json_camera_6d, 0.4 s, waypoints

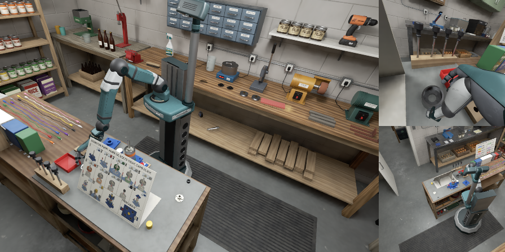R -610 213 1194, 5 98 19, -96 10 -27, 49, tips 15 3 124, 15 90 126, 6 44 74. Base. Camera 1008, 9 -79 -61
{"arm": {"position": [-0.610, 0.213, 1.194], "rotation": [0.279, 0.171, -0.945, -0.959, 0.096, -0.265], "gripper": 0.049, "thumb": [0.015, 0.003, 0.124], "index": [0.015, 0.090, 0.126], "middle": [0.006, 0.044, 0.074]}, "base": [0.000, 0.000, 0.000]}

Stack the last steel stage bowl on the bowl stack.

{"arm": {"position": [-0.609, 0.238, 1.199], "rotation": [0.280, 0.169, -0.945, -0.959, 0.098, -0.266], "gripper": 0.049, "thumb": [0.015, 0.003, 0.124], "index": [0.015, 0.091, 0.125], "middle": [0.006, 0.044, 0.075]}, "base": [0.000, 0.000, 0.000]}
